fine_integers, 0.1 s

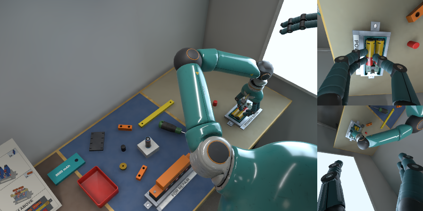R 371 -22 1291, 43 37 -82, 3 91 42, 126, tips 0 -75 146, 12 74 147, -12 74 147. L 467 40 853, 4 6 -100, 65 76 7, 10, tips 0 14 145, 12 -13 147, -12 -13 147. Base. Camera -329 355 1766, 66 4 -75, 7 -100 0
37092,-2207,129119,1705,26478,5810,12610,0,-7489,14559,1152,7363,14674,-1152,7363,14674,46683,3979,85278,10874,29267,1027,993,0,1417,14541,1151,-1272,14703,-1152,-1302,14690,0,0,0

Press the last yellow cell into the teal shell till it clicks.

37125,-2143,129104,1705,26485,5800,12610,0,-7487,14559,1151,7361,14675,-1152,7361,14675,46821,4064,85458,10963,29469,-111,53,0,1041,14439,1152,-886,14600,-1151,-919,14586,19,-3,1
